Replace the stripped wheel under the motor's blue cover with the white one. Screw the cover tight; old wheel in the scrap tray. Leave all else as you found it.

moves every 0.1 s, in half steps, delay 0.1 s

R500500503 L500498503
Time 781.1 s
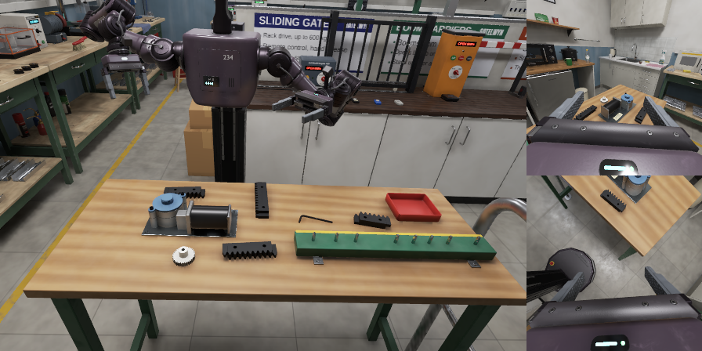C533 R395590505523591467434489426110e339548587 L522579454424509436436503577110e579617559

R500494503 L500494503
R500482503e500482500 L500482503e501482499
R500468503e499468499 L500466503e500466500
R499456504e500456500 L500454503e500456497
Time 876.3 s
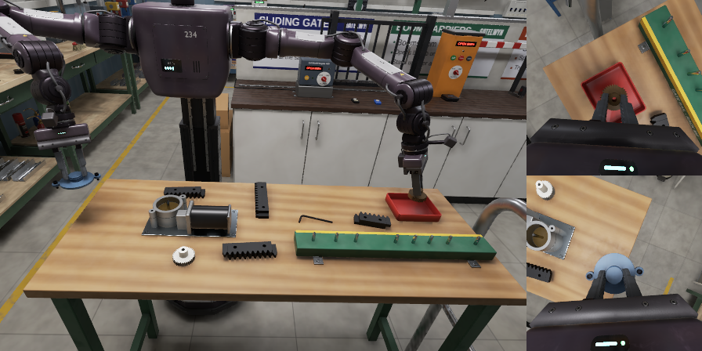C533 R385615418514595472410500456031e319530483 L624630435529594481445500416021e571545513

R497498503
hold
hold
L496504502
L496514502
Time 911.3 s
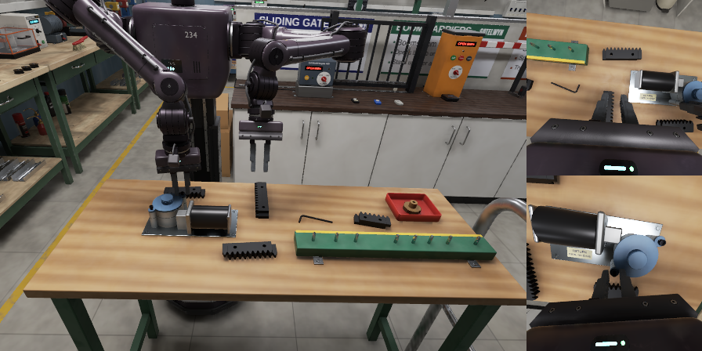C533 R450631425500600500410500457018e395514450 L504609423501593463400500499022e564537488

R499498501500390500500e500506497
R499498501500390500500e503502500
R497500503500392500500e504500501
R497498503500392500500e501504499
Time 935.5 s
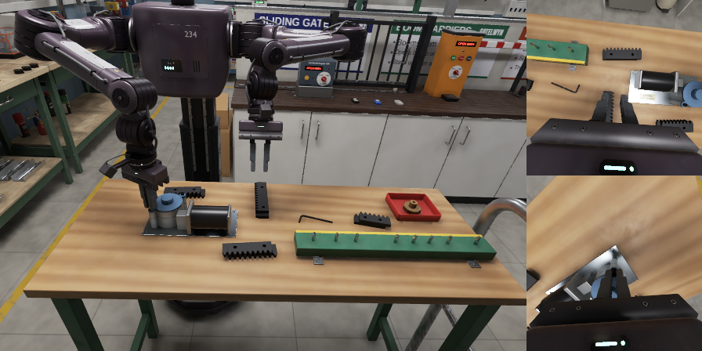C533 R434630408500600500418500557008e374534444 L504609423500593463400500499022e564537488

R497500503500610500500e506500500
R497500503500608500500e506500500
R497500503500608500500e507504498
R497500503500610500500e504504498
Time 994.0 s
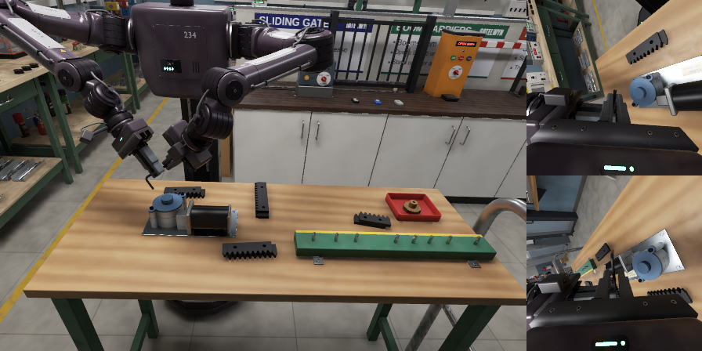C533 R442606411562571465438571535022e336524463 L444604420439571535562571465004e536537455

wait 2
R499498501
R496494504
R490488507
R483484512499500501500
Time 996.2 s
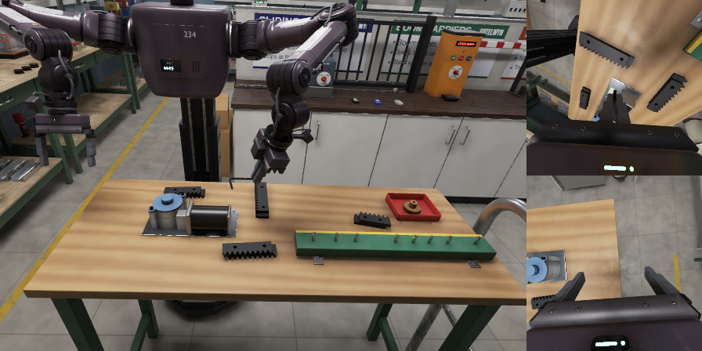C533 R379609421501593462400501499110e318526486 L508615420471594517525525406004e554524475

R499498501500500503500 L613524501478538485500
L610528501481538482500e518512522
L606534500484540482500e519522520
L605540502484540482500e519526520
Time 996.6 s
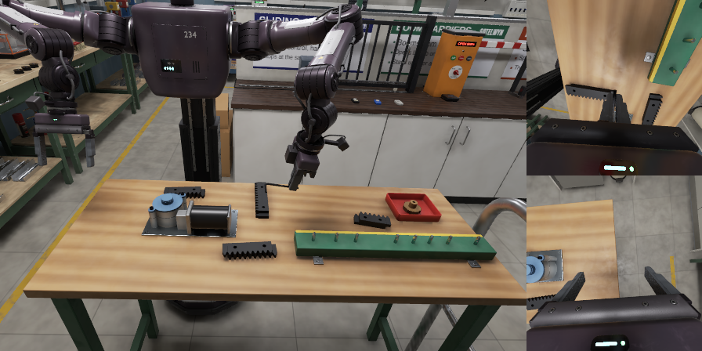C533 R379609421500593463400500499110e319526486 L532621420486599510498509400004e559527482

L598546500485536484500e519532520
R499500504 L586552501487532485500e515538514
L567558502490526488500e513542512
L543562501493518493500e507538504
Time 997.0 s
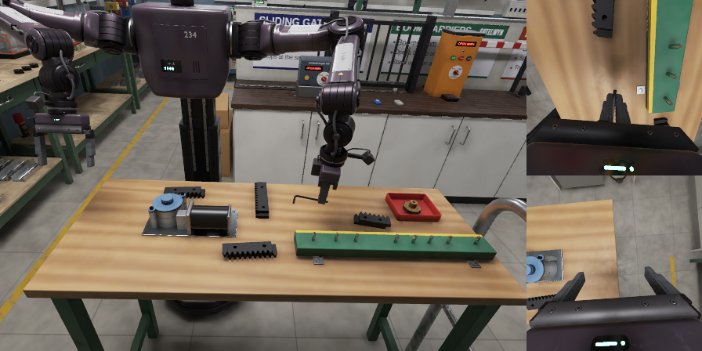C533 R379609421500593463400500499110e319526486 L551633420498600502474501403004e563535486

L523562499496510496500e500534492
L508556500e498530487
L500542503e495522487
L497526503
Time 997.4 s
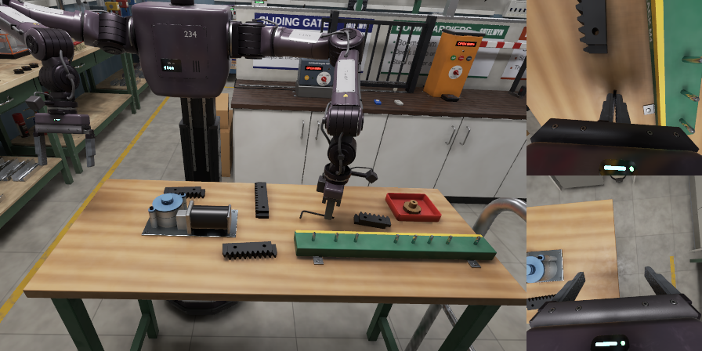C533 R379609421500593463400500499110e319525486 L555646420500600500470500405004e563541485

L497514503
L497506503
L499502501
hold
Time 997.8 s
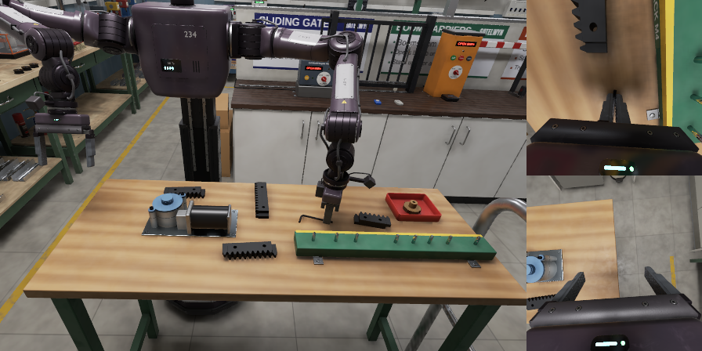C533 R379609421500593463400500499110e319525486 L555648420500600500470500405004e563542484

hold
hold
hold
R499500501
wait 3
L499500501500500500515
hold
hold
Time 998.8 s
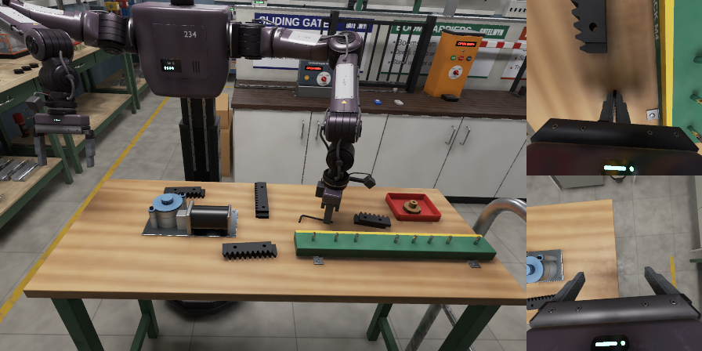C533 R379609421500593463400500499110e319526486 L555648420500600500470500405004e563542484

hold
R499498501
hold
L499494501
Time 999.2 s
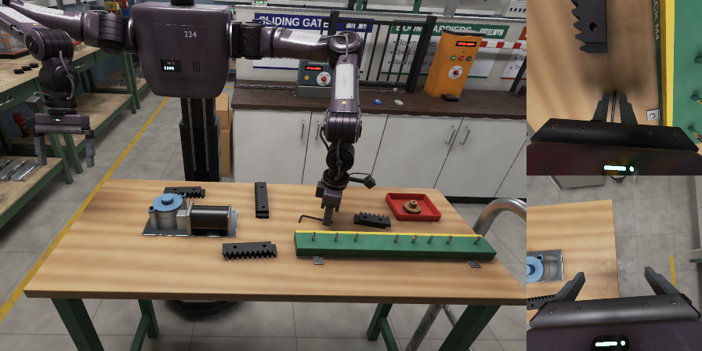C533 R379609421500593463400500499110e319526486 L555648420500600500470500405019e563542484

L499486501
L499472501
L497456503
L497442503
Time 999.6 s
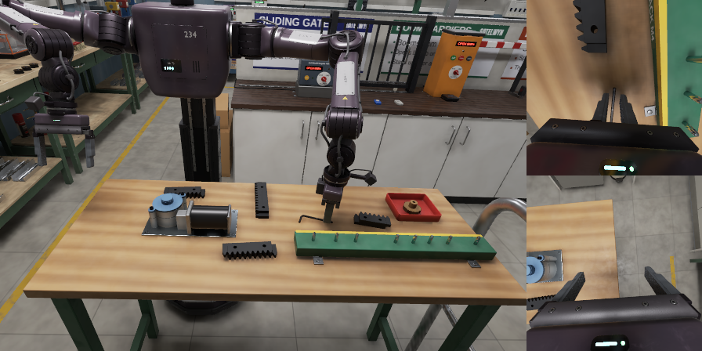C533 R379609421500593463400500499110e319526486 L554644419500600500470500405019e563541485

L496432504
L487426505500500500540
L479428508500500500540
L469432510500500500540
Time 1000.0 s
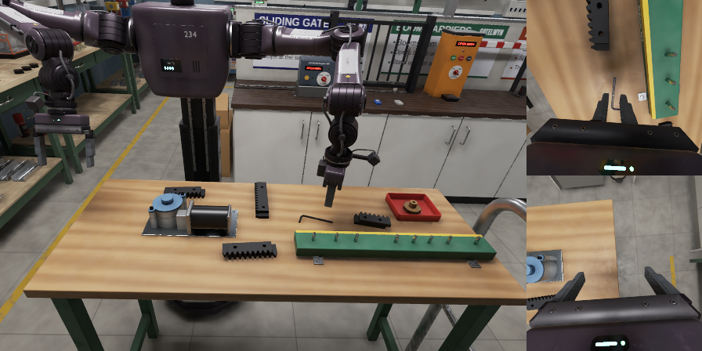C533 R379609421500593463400500499110e319525486 L552627420500600500470500405019e565537490

L464434513500500500540e497478500
L461440513500500500540e496472499
L465450511500500500540e496474499
L472462510501500499540
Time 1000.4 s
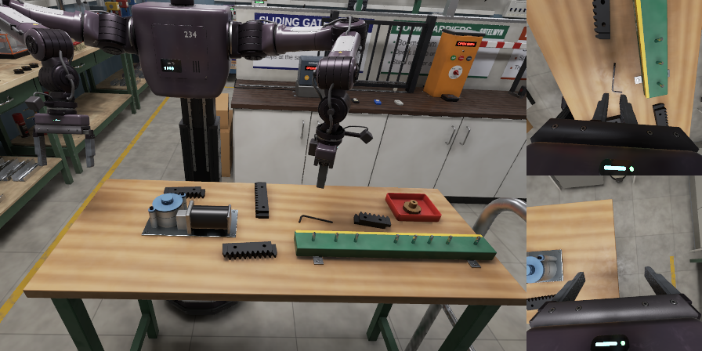C533 R379609421500593463400500499110e319526486 L545615422500600499470499405026e566533492

L482472508501500499540
L489484506501500501540
L494494503501500501540
L499498501500500500540
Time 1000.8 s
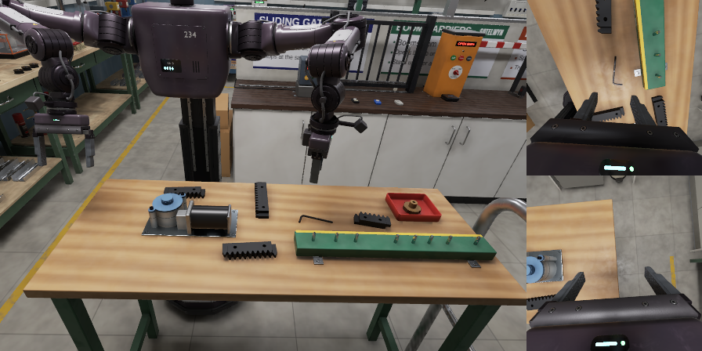C533 R379609421500593463400500499110e319526486 L542611423500600500470500405066e565531492

L500498503500500500537
hold
L499498501
hold
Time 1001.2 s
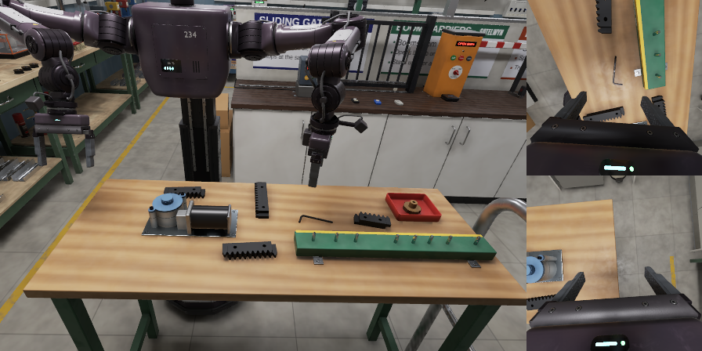C533 R379609421500593463400500499110e319526486 L542610423500600500470500405100e565531491

hold
hold
hold
hold
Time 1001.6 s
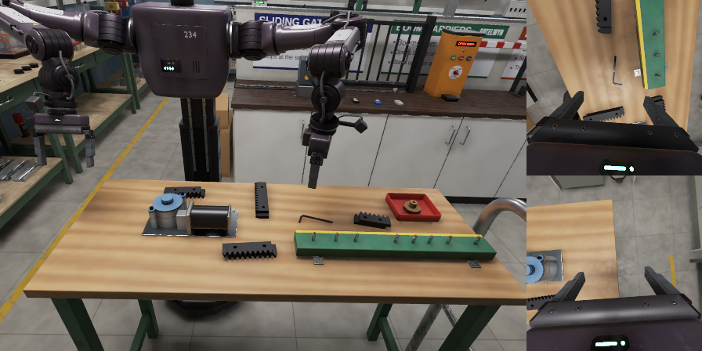C533 R379609421500593463400500499110e319526486 L542610423500600500470500405110e565531491

hold
hold
hold
hold
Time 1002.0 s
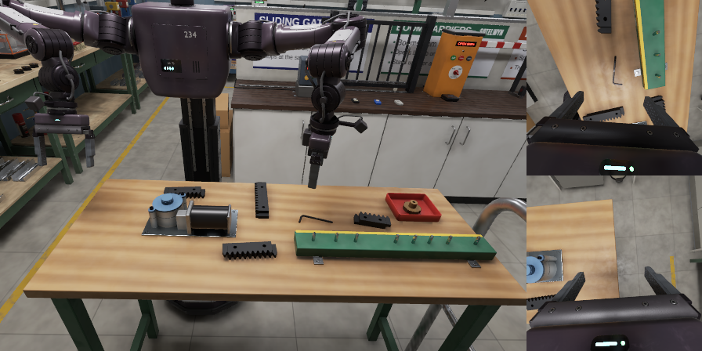C533 R379609421500593463400500499110e319526486 L542610423500600500470500405110e565531491

hold
hold
hold
hold
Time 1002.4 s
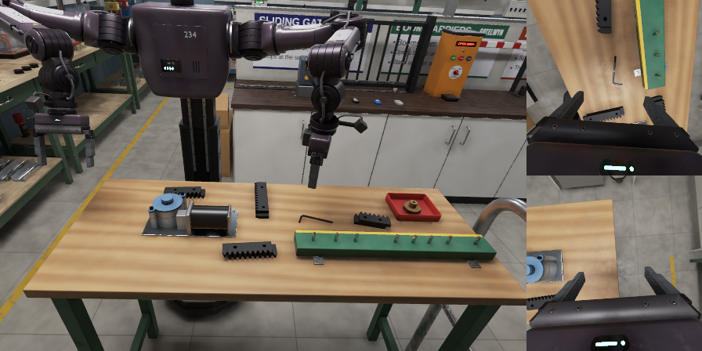C533 R379609421500593463400500499110e319526486 L542610423500600500470500405110e565531491

done
